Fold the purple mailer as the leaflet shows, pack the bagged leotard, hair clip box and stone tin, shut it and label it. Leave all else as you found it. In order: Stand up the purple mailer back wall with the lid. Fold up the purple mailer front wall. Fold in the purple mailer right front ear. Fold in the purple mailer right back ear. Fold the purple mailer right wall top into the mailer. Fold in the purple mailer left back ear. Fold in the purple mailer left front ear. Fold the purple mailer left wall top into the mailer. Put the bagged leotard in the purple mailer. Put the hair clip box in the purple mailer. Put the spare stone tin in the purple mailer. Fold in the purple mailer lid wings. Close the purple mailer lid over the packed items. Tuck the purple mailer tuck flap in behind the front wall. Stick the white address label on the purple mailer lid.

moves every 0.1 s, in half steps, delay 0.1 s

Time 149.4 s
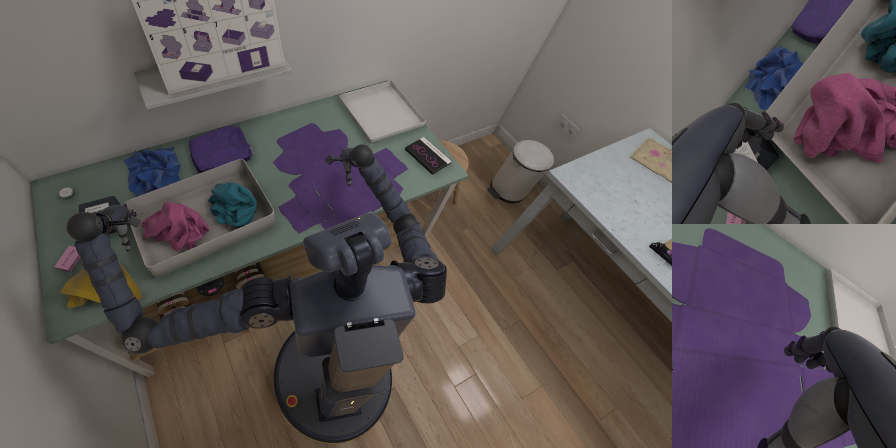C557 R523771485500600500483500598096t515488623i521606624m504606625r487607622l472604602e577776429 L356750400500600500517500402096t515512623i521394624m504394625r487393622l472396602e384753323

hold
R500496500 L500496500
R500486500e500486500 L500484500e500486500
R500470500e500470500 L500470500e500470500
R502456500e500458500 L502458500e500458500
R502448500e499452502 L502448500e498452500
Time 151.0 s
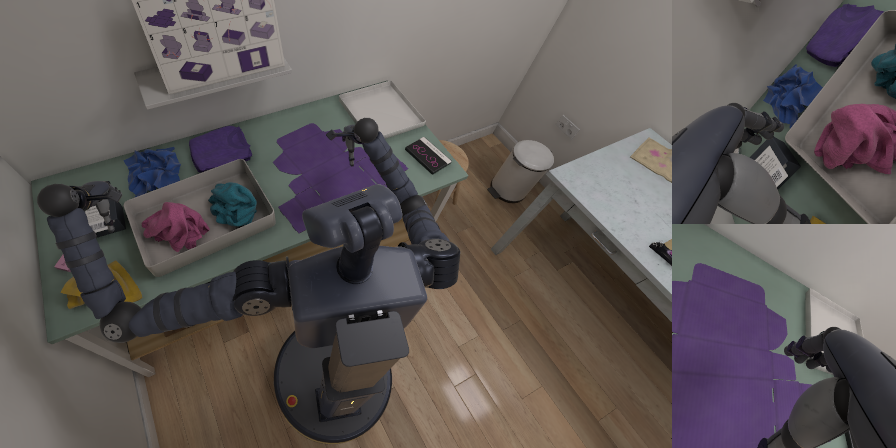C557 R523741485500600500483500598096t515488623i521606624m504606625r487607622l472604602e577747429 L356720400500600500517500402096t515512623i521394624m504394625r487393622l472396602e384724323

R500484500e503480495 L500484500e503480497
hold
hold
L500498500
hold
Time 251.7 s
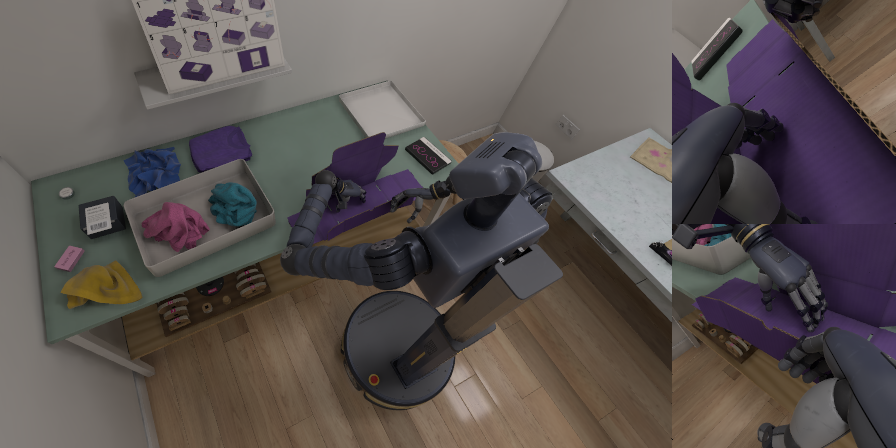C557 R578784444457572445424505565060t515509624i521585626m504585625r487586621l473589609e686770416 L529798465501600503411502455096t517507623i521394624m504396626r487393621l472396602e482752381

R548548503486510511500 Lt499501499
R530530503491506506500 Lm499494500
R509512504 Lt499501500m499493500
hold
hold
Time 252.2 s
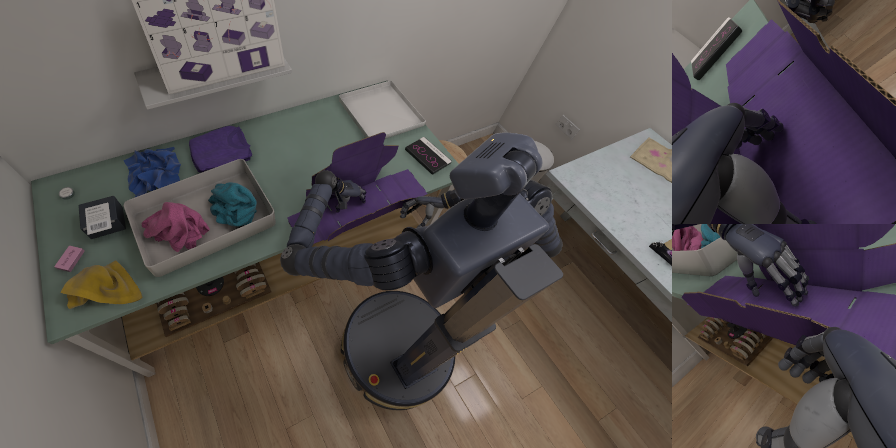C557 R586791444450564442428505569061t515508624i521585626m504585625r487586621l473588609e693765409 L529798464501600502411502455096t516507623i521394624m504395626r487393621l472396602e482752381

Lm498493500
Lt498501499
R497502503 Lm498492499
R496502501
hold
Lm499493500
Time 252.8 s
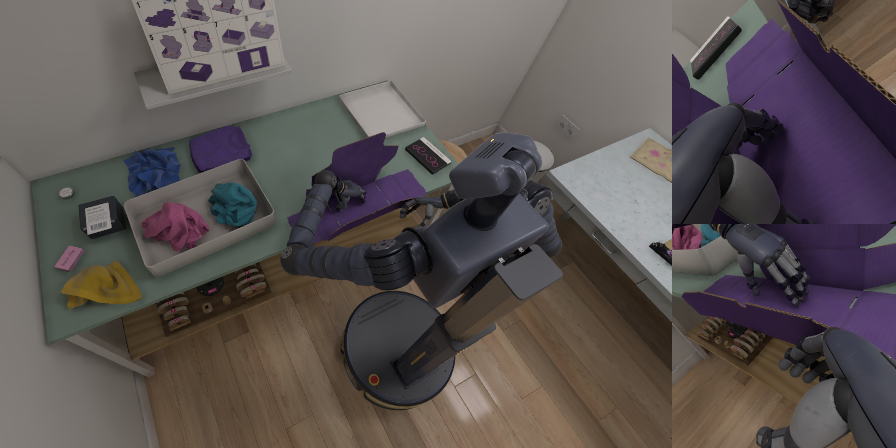C557 R586791443450564442428505569061t515508624i521585626m504585625r487586621l473588609e693765409 L529798464501600502411501455096t516507623i521394624m503393625r487393621l472396602e482752381

hold
Lm500497501
hold
Lm500501501
Lm500503502
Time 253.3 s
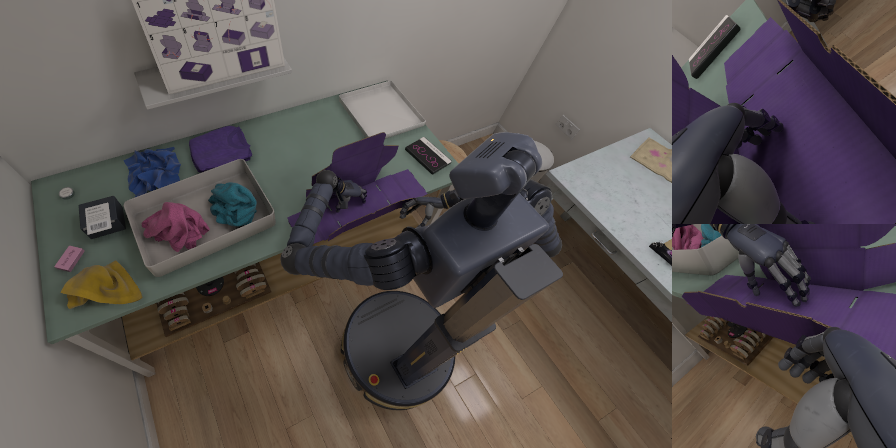C557 R586791443450564442428505569061t515508624i521585626m504585625r487586621l473588609e693765409 L529798465500600502411501455096t516508622i521395624m503387624r487393621l472396602e482752381

Lm500505502
Lm500506502
R504502507497504505500t500501500m500499500l500498500 Lm501507503
R517502519493512512500 Lm501509503
R526502525490518517500t500503500i500499500r500498500l500499499 Lt498499500m501510503
R531502528490522519500t501508500i500497500m500499500l499502499 Lm501511503
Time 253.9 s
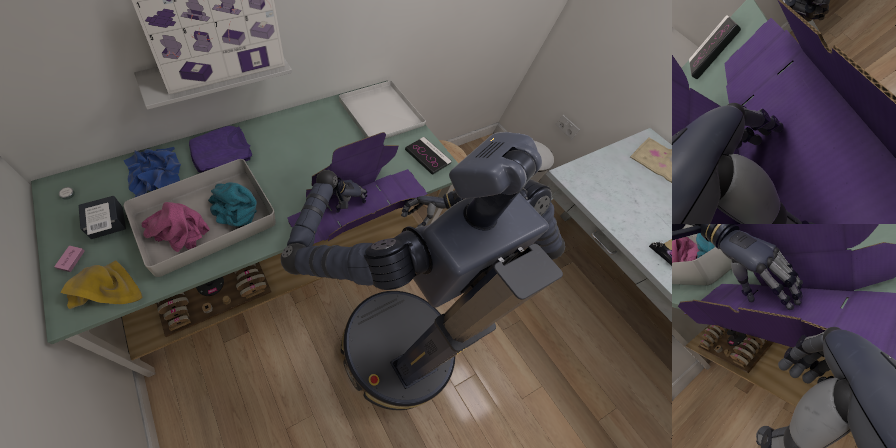C557 R589791446441558444433503574060t515510624i521585626m504584625r487585621l473583611e695763405 L530798465500600502411501455096t516509622i521395624m503388624r487393621l472396602e482752381

R529504528488522519500t500502500i500499500r500498500l499502498 Lt497499500m501512503
R529504528488522519500t500507500i500496500m500497500 Lm501513503
R529502528490522519500t500498500i500498500r500498500l500500499 Lm501514503
R529502526490522519500t500498500 Lm501515503
R516502531492516516500 Lm501516503
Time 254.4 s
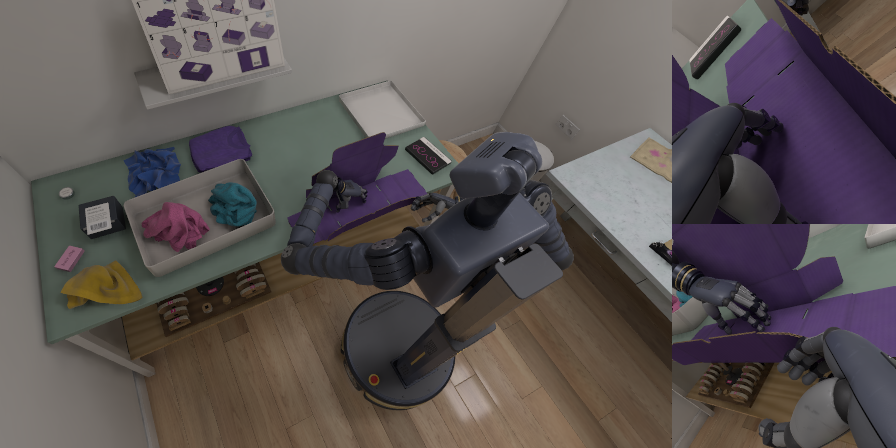C557 R597790454421540453449500586052t515514624i521581626m504581625r487582621l473584610e695762393 L530798465501600502411501455096t516510622i521395624m503389624r487393621l472396602e482752381

R494502543494508508500
R473502552 Lm502517503
R465502551500500500500 Lm502518503
R462502546 Lt497497501m502519504
R455502537m500501501
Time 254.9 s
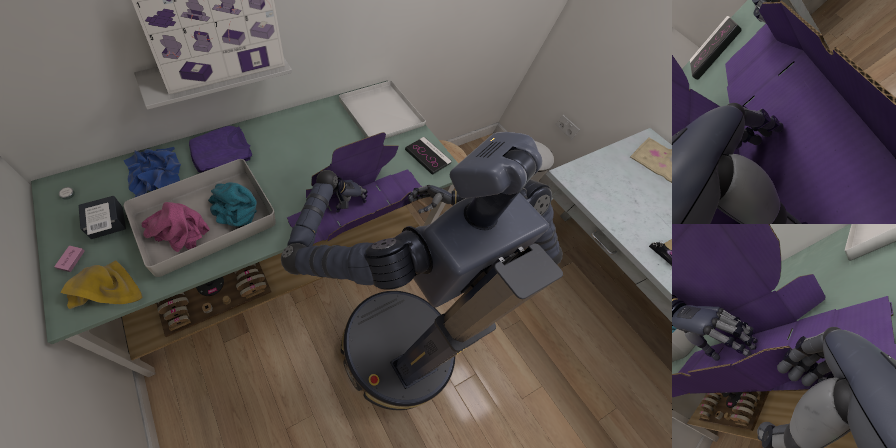C557 R590790466418535455452500588053t515513624i521581626m504580625r487582621l473584610e689768402 L530798465501600502411502455096t516511622i521395624m504390624r487393621l472396602e482752381

R449500526 Lm502520504
R443500511
R443502495t500503500i500499500m500499500r500498500l500498499 Lm502520503
R449502483t500508500i500496500m500497499 Lm501520503
R456500480t501515498i500492499m500495498r500496500l499497500 Lm501521502
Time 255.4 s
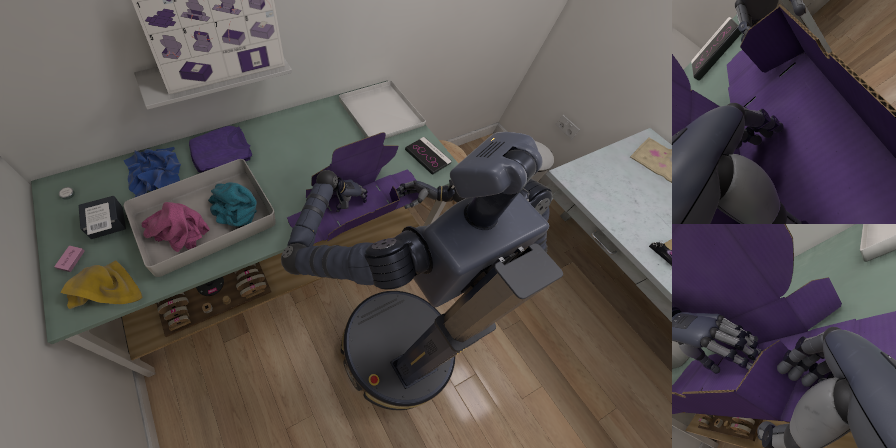C557 R578790467418535455452500588049t515516624i521579625m504580626r487581622l473582609e682773408 L530798465501600502411502455096t515511622i521395624m504391625r487393621l472396602e483752381

R463500484t502523495i500487498m500492498
R472502486t501520495i500488498m500492499r500495500l500496500
R477502489t501511498i500493499m500495500r500492500l500492500 Lm502521502
R479500491t500504500i500495500m500496500r500491500l500490500 Lm502520503
R484500493t500500501r500492500l500492500
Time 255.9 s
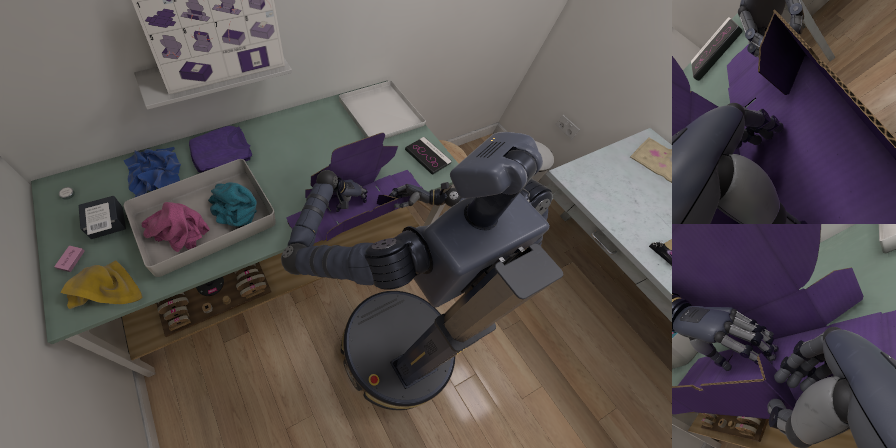C557 R571790463418535456452500588019t516535621i520566624m504570624r487571622l472573609e679774407 L530798465501600503411502455096t514511622i521395624m504394625r487393621l472396602e483752381

R488502493t501504500i500496500m500497500 Lt500497500
R490502494t501502500i500499500l500498500 Lm501519503
R492502494t501508497i500497499m500498500
R492502494t501507498
R505500503t500503499i500499500 Lt501498501
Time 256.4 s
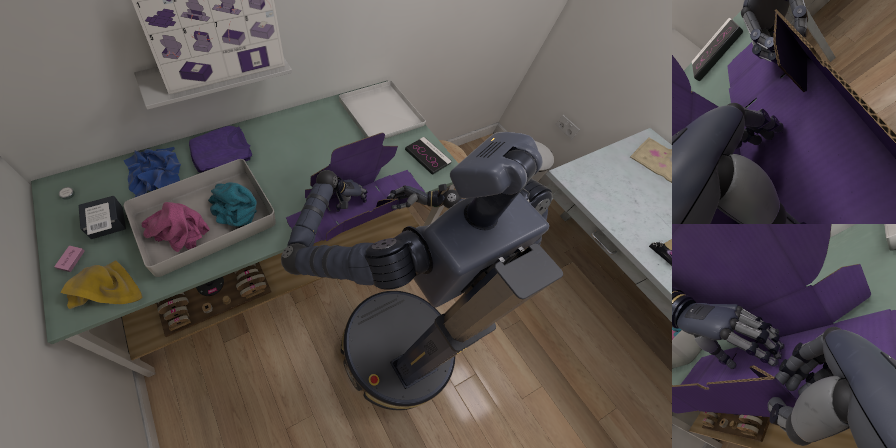C557 R569790461418535455452500588011t516539621i520563623m504567624r487566622l472568609e678775406 L530798465502600503411503455096t514510622i521395624m504394625r487393621l472396602e482752381

R536500522t500497501i500501500m500501500 Lm501518503
R557502534t500496501i500502500m500502500r500501500l500502500
R555504532t500495501i500503500m500504500r500503500l500503500 Lt502498500
R545502526t500490502i500506501m500506501r500507500l500508500 Lt502498500
R538502524t499489502i500506501m500504501l500506500 Lm501517502
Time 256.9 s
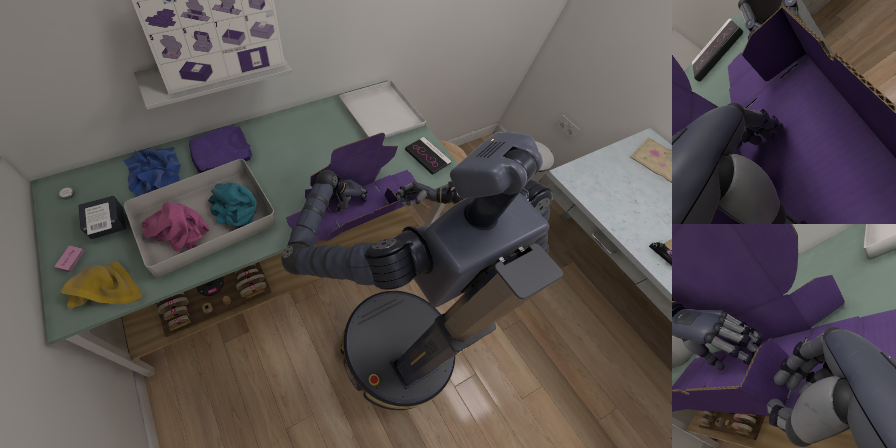C557 R583790468418535456452500588026t516530623i520568624m504572624r487571622l472574609e685771408 L530798465502600503410503456096t514510622i521395624m504394626r487393621l472396602e482752381

R532502538t499488502i500507501m500504501r500506500l500506500
R518502570 Lt502499501
R510500594t500493501i501505501m500504501r500504500l500503500 Lm501517502
R506500603m500503500 Lt503498501
R497502601t500495500i500504500m500503500r500503500l500503500
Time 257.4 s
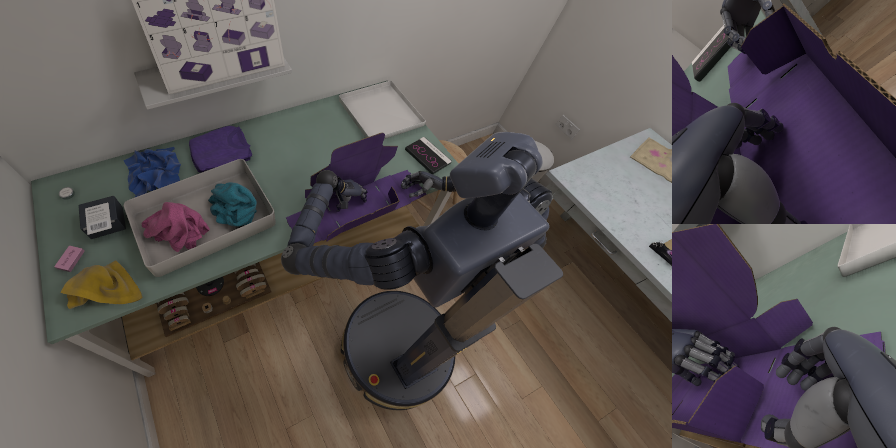C557 R587790486418535455452500588043t515518625i521576626m504577625r487577622l472579609e683771420 L530798465502600503410503456096t515510623i521395624m504395626r487393621l472396602e483752381

R480502597t500497500 Lm500515501
R473500576
R482500539 Lm500515502
R494502510 Lt503498500
hold
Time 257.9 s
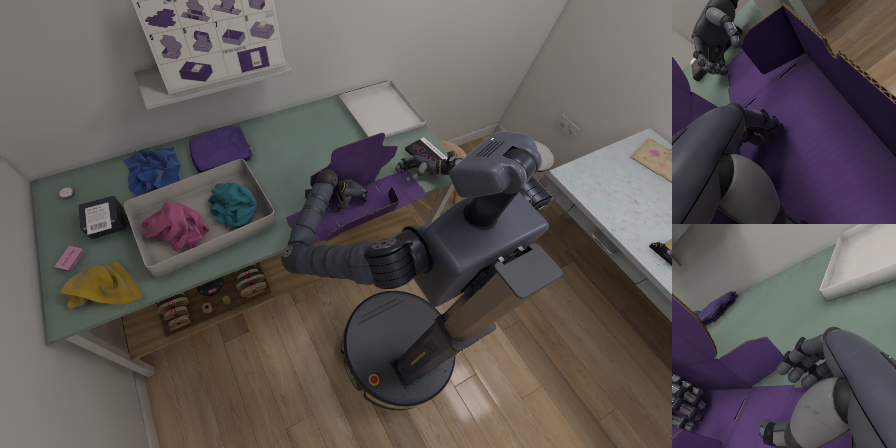C557 R584790501418535455452500588048t515515625i521578625m504578625r487579622l472581609e675772433 L530798465501600503410502456096t515510623i521395624m504395625r487393621l472396602e483752382

Lm501515502
Lt504499501m501515503
R495502505t500498500i500502500m500502500r500502500l500502500
R480502536
R463502570m500502500r500502500
R450502584 Lm501514502
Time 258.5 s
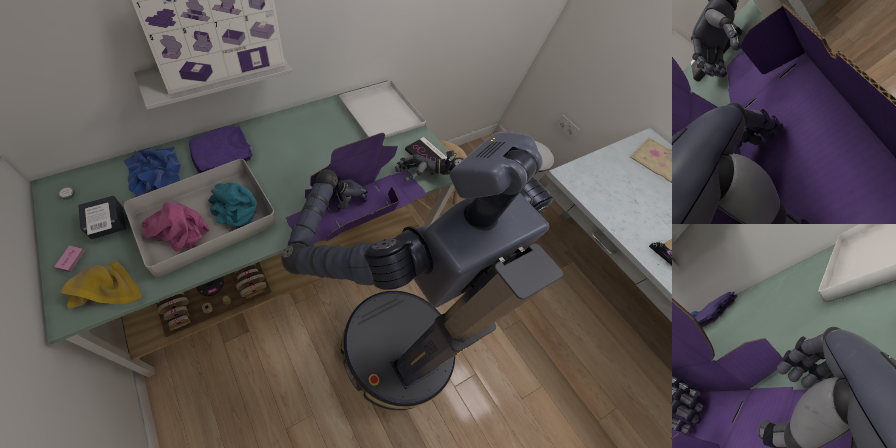C557 R581790506418535455452500588051t515514625i521580625m504580625r487581622l472583609e669772440 L530798465501600503410502456096t515509623i521395624m504394625r487393621l472396602e483752381

R447502578t500499500i500501500m500501500r500501500l500501500
R445500571
R445500564 Lm500513503
R437502556
R430504541
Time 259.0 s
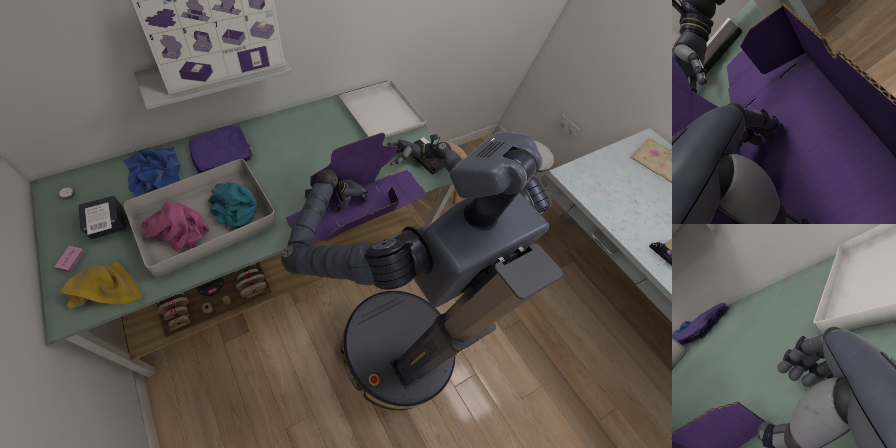C557 R565790527418535455452500588053t514513625i521581625m504581625r487582622l472584609e650767456 L530798465501600503410502456096t516509623i521395624m504394625r487393621l472396602e483752381

R440502498
R458502454
R492502447 Lt502499500m500513502
R522500464
R540502476t501499500
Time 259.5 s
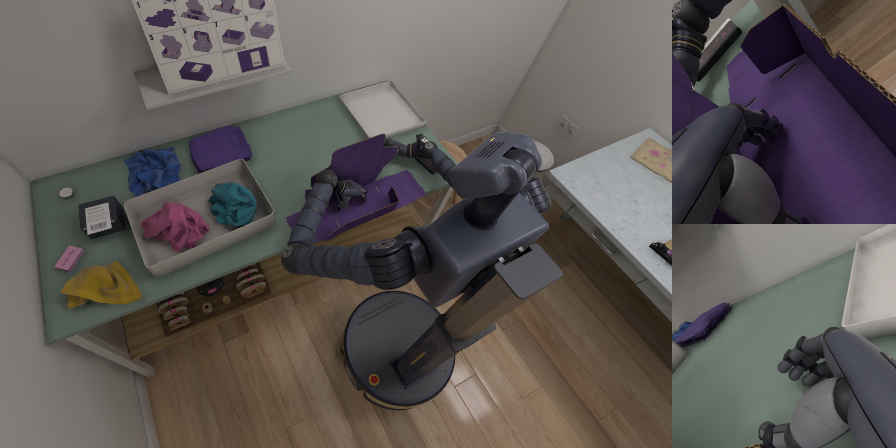C557 R557790520418536455452500588053t514513625i521581625m504581625r487582622l472584609e650770452 L530798465501600503410502456096t516509623i521395624m504394625r487393621l472396602e483752381

R542504478
R533502467 Lt502499500
R526502453
R518502444 Lm500512502
R509502442t500498499
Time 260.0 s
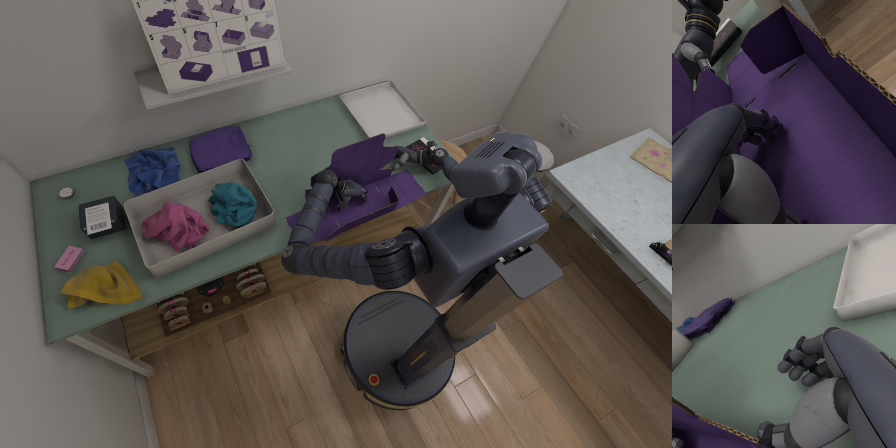C557 R567790510418536456453500588053t515513625i521581625m504581625r487582622l472584609e662773442 L530798465501600503410502456096t516509623i521395624m504394625r487393621l472396602e483752381

R493502444
R477502446t500496500i500499500m500499500r500499500l500499500e518506471 Lt501499500
R460502454t500495500 Lm500512503
R449502467t500499501i500497500m500497500r500497500l500498500
R452502480t500505500m500499500l500497500
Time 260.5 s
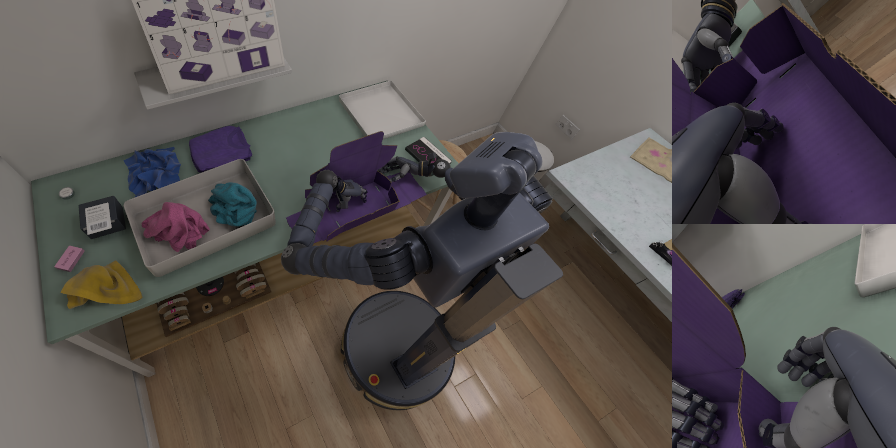C557 R563790496418536456452500588051t515514624i521580625m504580625r487581622l472583609e664775435 L530798465501600503410502456096t516509622i521395624m504394625r487393621l472396602e482752381

R462500488t501514499i500494500m500498500r500495500l500495500
R470500493t502523496i500490499m500495499
R472502494t502526494i500487498m500492498r500495500l500495500
R479504497t502522493i500487497m500491498r500495500l500495500
R484504500t501514495i500489497
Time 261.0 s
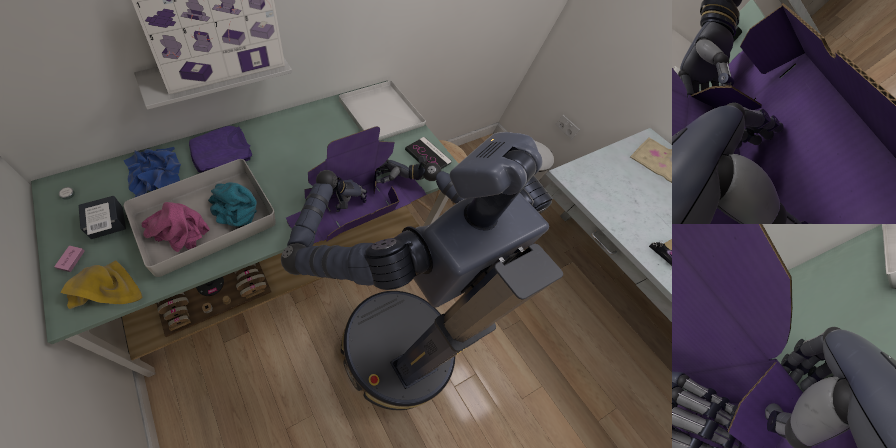C557 R554790493418535455452500588018t516537620i521569624m504572624r487574622l472576609e660777436 L530798465501600503410502456096t516509622i521395624m504394625r487393621l472396602e482752381

R486502501t501503499i500493498m500498500
R486502501t501506499i500490498m500495500r500494500l500495500
R486502501t501507498i500490498l500494500 Lm501511502
Rt500505499i500494499r500497500l500497500
R517500512t500501500i500501500m500502500r500502500l500502500 Lm500511503
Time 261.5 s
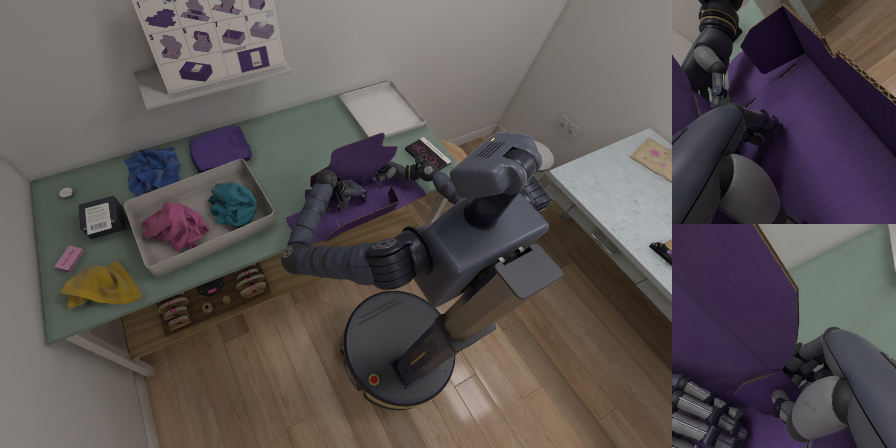C557 R551790493418535456453500588003t516544619i521560622m504565623r487567622l472569609e658777436 L530798465501600503410502456096t516510622i521395624m504395625r487393621l472396602e482752381

R548502528t500500499 Lt500498500m500510503
R560502535t500499500i500502500m500504500r500504500l500504500 Lt499498500
R554504530t500500499i500500499m500501500r500501500l500501500
R545502524t500487503i500508501m500506501r500505500l500505500
R540502521t499485504i500506502m500503501r500501500l500501500 Lm500510503
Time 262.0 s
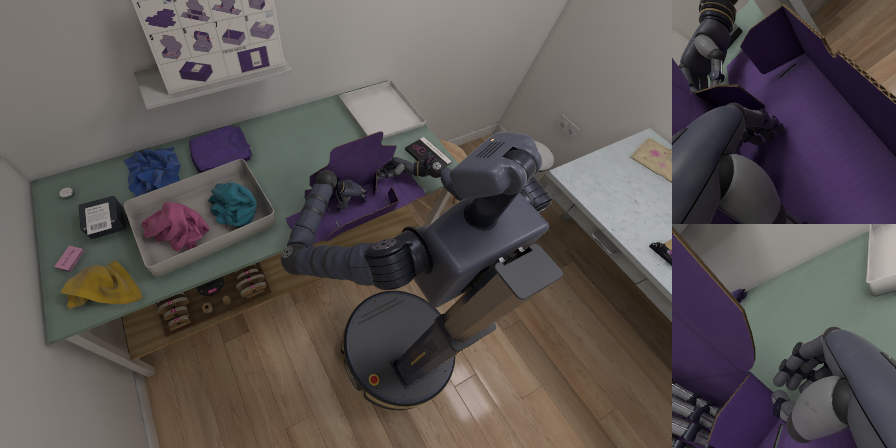C557 R563790499418535456452500588007t516543618i521563622m504568623r487570622l472572610e665775437 L530798465502600503410503455096t516509622i521395624m504394625r487393621l472396602e482752381

R537502518t499480505i500509503m500506502r500505500l500505500
R537504516m500502501r500502500l501502500
R537504516t500489502i500507501m500505501r500505500l501505500
R536502514t500493501 Lm500509502
R523502511m500503500 Lt499499500
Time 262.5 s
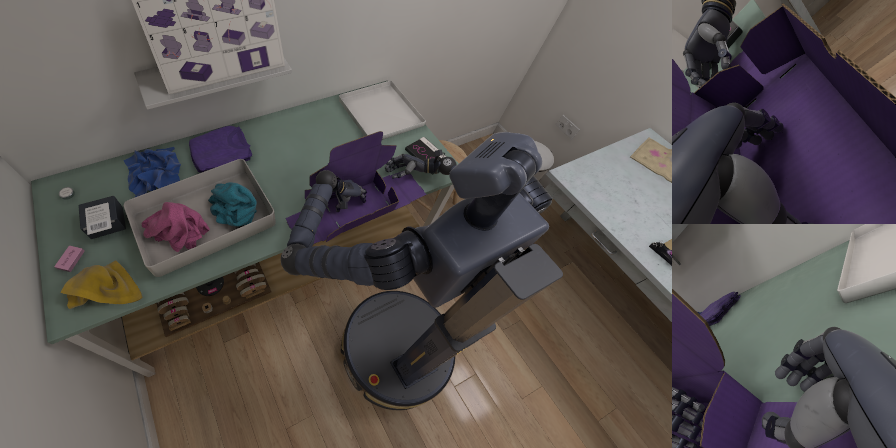C557 R574790503418535456452500588041t515520624i521575626m504575625r487576622l473579610e669773437 L530798465502600503410503455096t516509622i521395624m504394626r487393621l472396602e482752381

hold
hold
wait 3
Lt499499501m501508503
hold
hold
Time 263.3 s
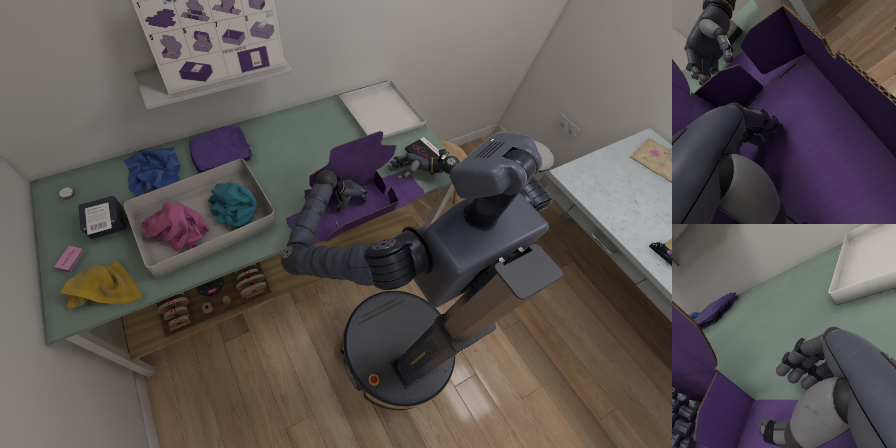C557 R576790503418535456452500588045t515517625i521577626m504577625r487578622l473580610e670773437 L530798465501600503411502455096t516509623i521395624m504395626r487393621l472396602e482752381

hold
Lt498499500m500507502
hold
hold
Lm500506502
hold
hold
hold
hold
Lm501506502
Lm501505502
hold
hold
hold
hold
hold
Lm500505502
Lm500504502
hold
hold
hold
hold
hold
hold
hold
Lm501503502
hold
hold
hold
Lm500503502
hold
hold
hold
hold
hold
hold
hold
hold
hold
Lm500502502
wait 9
R501496498504500489500t500498500i500502500m500501500r500501500l500501500 L494520493495498503500
R504488493509498477500t500497500i500503500m500503500r500503500l500503500 L492510492
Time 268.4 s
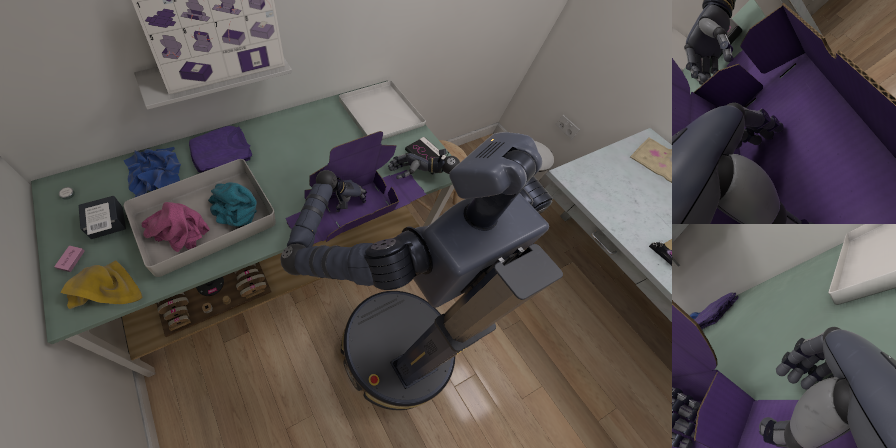C557 R576790503418536456452500588045t515517625i521577626m504577625r487578622l473580610e671772437 L529798465501600502411502455096t515508623i521395624m504394625r487393621l472396602e482752381

R506484490512498473500t500495500i500505500m500505500r500505500l500505500 L490502492495496503500
R504484491512498474500t500497500i500503500m500503500r500503500l500503500 L490496492496496501500t500502500
R505484488512498474500t500495500i500505500m500505500r500505500l500504500 L493494496t501504500m501506500
R505484488512498473500i500503500m500503500r500503500
R505484488510498473500t500494500i500505500m500505500r500505500l500505499 Lm500499499
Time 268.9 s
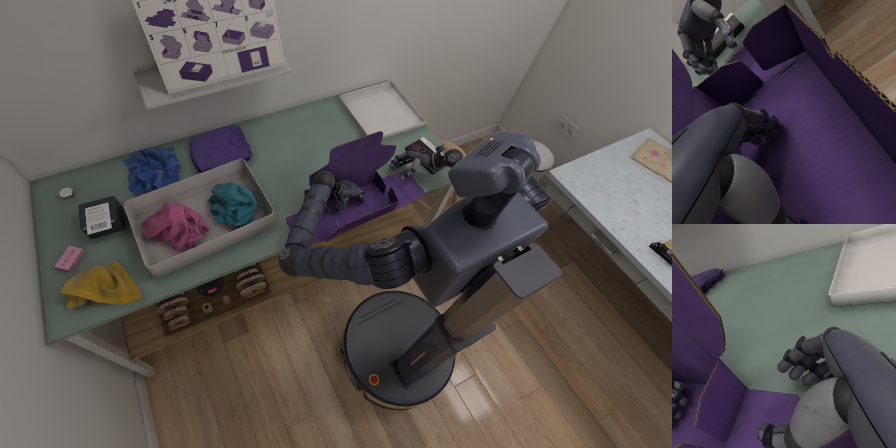C557 R578787501431560460451502587058t515511625i521583626m504583625r487584622l473586610e680765443 L528797463501600501412501453096t515511623i521395624m504397627r487393621l472396602e481752380

R505486488511498475500 Lt500501500m500497499
R505486488512498474500t500495500i500505500m500505500r500505500l500504499
R505486486512498474500t500496500i500504500m500504500r500504500l500503499
R503484487512498474500t500495500i500505500m500505500r500505500l500504499
R503486487510498473500t500495500i500505500m500505500r500505500l500503499
